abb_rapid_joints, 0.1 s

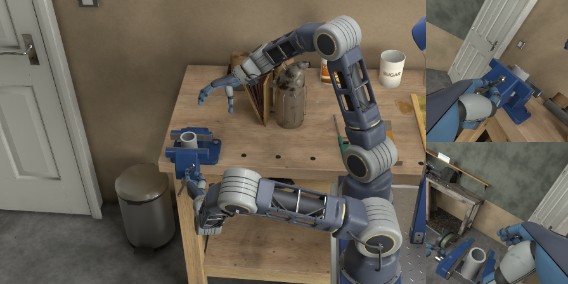R joints 43 19 4 111 78 46 -87, 676 -325 1138, 26 40 -88, 96 -7 26, 81, tips 13 -11 103, 18 89 104, 3 90 105, -11 90 102. L joints 7 64 27 101 107 54 -83, 699 -186 958, -33 -94 -12, -94 32 5, 0, tips 28 -66 80, 22 -104 96, 4 -34 54, -8 -32 49. Torso joints 578. Camera 385 1241 2328, 15 -75 -64, -99 -14 -6
T_ROB_R: MoveAbsJ [43.3,18.8,4.2,110.9,77.5,46.2,-86.7], vmax, fine, tool0;
T_ROB_R: g_MoveTo 80.6;
T_ROB_R: Set_thumb [12.7,-10.7,102.8];
T_ROB_R: Set_index [17.8,89.4,104.1];
T_ROB_R: Set_middle [3.1,89.6,105.4];
T_ROB_R: Set_ring [-10.9,89.7,102.4];
T_ROB_L: MoveAbsJ [6.8,64.4,27.0,100.7,106.6,54.0,-83.4], vmax, fine, tool0;
T_ROB_L: g_MoveTo 0.0;
T_ROB_L: Set_thumb [27.8,-65.5,79.7];
T_ROB_L: Set_index [21.9,-104.4,95.7];
T_ROB_L: Set_middle [4.4,-34.2,53.6];
T_ROB_L: Set_ring [-8.2,-32.1,49.1];
Set_torso [578.0];

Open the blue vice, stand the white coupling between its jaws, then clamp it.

T_ROB_R: MoveAbsJ [43.2,18.9,4.2,110.7,77.4,46.2,-86.5], vmax, fine, tool0;
T_ROB_R: Set_index [17.8,89.4,104.4];
T_ROB_R: Set_middle [3.1,89.8,105.3];
T_ROB_R: Set_ring [-10.9,89.6,102.4];
T_ROB_L: MoveAbsJ [6.0,69.5,25.7,103.2,109.0,57.0,-91.9], vmax, fine, tool0;
T_ROB_L: Set_thumb [27.9,-66.2,80.2];
T_ROB_L: Set_index [25.2,-92.9,101.5];
T_ROB_L: Set_middle [4.4,-34.2,53.5];
